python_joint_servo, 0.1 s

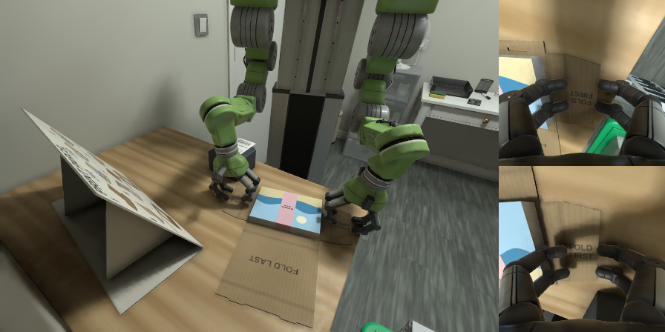R joints 4 -55 88 73 143 133 -134, 372 -165 3, 2 20 -98, -9 -97 -20, 39, tips 18 -27 131, 18 28 130, -18 28 131, -18 -27 130. L joints -3 -41 80 69 67 -140 -34, 400 129 3, -2 -20 -98, 9 97 -21, 40, tips 18 28 131, 18 -27 131, -18 -27 131, -18 28 130. Torso joints 633. Base. Camera 872 -38 468, -81 -16 -56, -21 98 3
right.servo_j([0.062, -0.960, 1.534, 1.271, 2.500, 2.317, -2.333])
right.gripper.move(0.039)
right.move_thumb(0.018, -0.027, 0.131)
right.move_index(0.018, 0.028, 0.130)
right.move_middle(-0.018, 0.028, 0.131)
right.move_ring(-0.018, -0.027, 0.130)
left.servo_j([-0.052, -0.708, 1.402, 1.205, 1.165, -2.448, -0.598])
left.gripper.move(0.040)
left.move_thumb(0.018, 0.028, 0.131)
left.move_index(0.018, -0.027, 0.131)
left.move_middle(-0.018, -0.027, 0.131)
left.move_ring(-0.018, 0.028, 0.130)
torso.move(0.633)
base.move(0.000, 0.000, 0.000)

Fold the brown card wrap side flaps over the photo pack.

right.servo_j([0.059, -0.966, 1.551, 1.272, 2.495, 2.338, -2.339])
right.gripper.move(0.038)
right.move_thumb(0.018, -0.027, 0.130)
right.move_index(0.018, 0.027, 0.130)
right.move_middle(-0.018, 0.027, 0.131)
right.move_ring(-0.018, -0.026, 0.130)
left.servo_j([-0.058, -0.722, 1.427, 1.202, 1.181, -2.460, -0.579])
left.gripper.move(0.038)
left.move_thumb(0.018, 0.027, 0.130)
left.move_index(0.018, -0.026, 0.130)
left.move_middle(-0.018, -0.026, 0.130)
left.move_ring(-0.018, 0.026, 0.130)
